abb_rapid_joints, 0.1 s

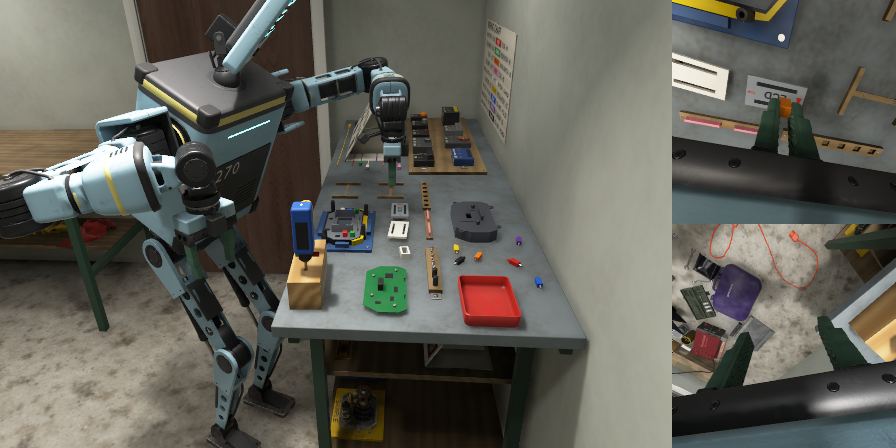R joints 126 84 -90 131 -83 97 -123, 352 -376 144, 1 0 -100, 17 99 0, 70. L joints 132 55 -107 117 -83 83 -97, 447 261 106, -1 0 -100, -41 91 0, 11. Torso joints 418. Base. Camera 1018 -986 650, -47 76 -44, 86 51 -4
T_ROB_R: MoveAbsJ [126.0,84.3,-90.3,131.1,-82.7,96.6,-123.0], vmax, fine, tool0;
T_ROB_R: g_MoveTo 70.0;
T_ROB_L: MoveAbsJ [131.6,55.3,-107.3,116.6,-83.3,82.6,-96.6], vmax, fine, tool0;
T_ROB_L: g_MoveTo 10.7;
Set_torso [417.6];
Set_base [0.0,0.0,0.0];

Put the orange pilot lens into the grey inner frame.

T_ROB_R: MoveAbsJ [125.9,84.3,-90.3,131.1,-82.7,96.5,-123.0], vmax, fine, tool0;
T_ROB_L: MoveAbsJ [130.6,48.5,-105.8,118.6,-82.8,81.3,-88.0], vmax, fine, tool0;
T_ROB_L: g_MoveTo 0.0;
Set_base [-0.2,0.0,0.0];
